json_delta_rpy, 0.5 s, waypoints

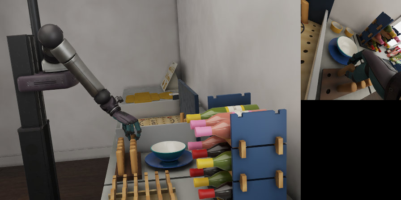R 431 -267 115, 9 -5 -99, 87 -48 11, 18, tips 15 31 124, 24 64 125, 7 64 125, -10 40 63, -21 40 57. Base. Camera 497 -1664 556, 2 98 -19, 100 -4 -8

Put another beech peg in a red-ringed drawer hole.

{"arm": {"position": {"x": 11.0, "y": 31.7, "z": 99.5}, "rotation": {"roll": 0.0, "pitch": 0.0, "yaw": 2.1}, "grip": 0.03, "thumb": {"thumb_x": 0.9, "thumb_y": 14.0, "thumb_z": -4.1}, "index": {"index_x": -1.0, "index_y": -6.3, "index_z": -1.7}, "middle": {"middle_x": -0.3, "middle_y": -6.1, "middle_z": -2.4}, "ring": {"ring_x": 0.0, "ring_y": 0.0, "ring_z": -3.9}, "little": {"little_x": 0.4, "little_y": 0.5, "little_z": -3.9}}, "base": {"forward": -0.1, "left": 0.1, "turn_left": 0.0}}
